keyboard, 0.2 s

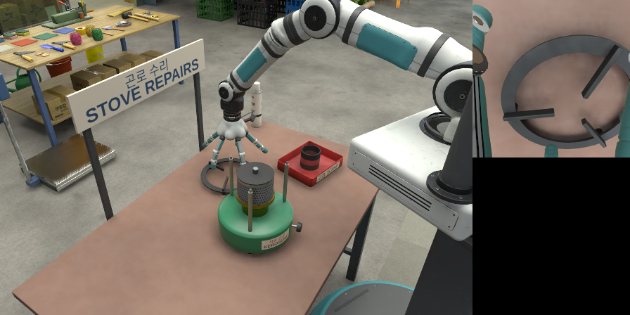R -24 765 1131, -1 100 -3, -19 -3 -98, 158, tips 0 -90 147, 111 -36 131, 53 73 147, -53 73 147, -111 -36 131. Base. Camera 1476, -1 56 83, 100 2 0

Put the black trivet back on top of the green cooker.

> index -1 0 0
